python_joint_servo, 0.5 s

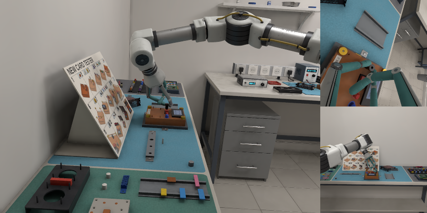R joints 109 29 -126 50 -94 102 3, 641 -437 70, -27 -60 -76, -93 -6 37, 35, tips 0 -13 200, -36 -21 140, -14 9 201. Torso joints 292. Base. Camera 486 633 398, 16 -94 -31, -98 -19 6
arm.servo_j([1.896, 0.509, -2.201, 0.872, -1.634, 1.783, 0.057])
arm.gripper.move(0.035)
arm.move_thumb(0.000, -0.013, 0.200)
arm.move_index(-0.036, -0.021, 0.140)
arm.move_middle(-0.014, 0.009, 0.201)
torso.move(0.292)
base.move(0.000, 0.000, 0.000)

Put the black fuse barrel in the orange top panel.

arm.servo_j([1.885, 0.505, -2.203, 0.866, -1.636, 1.779, 0.057])
arm.gripper.move(0.020)
arm.move_thumb(0.000, -0.010, 0.199)
arm.move_index(-0.036, -0.021, 0.141)
arm.move_middle(-0.010, 0.004, 0.199)
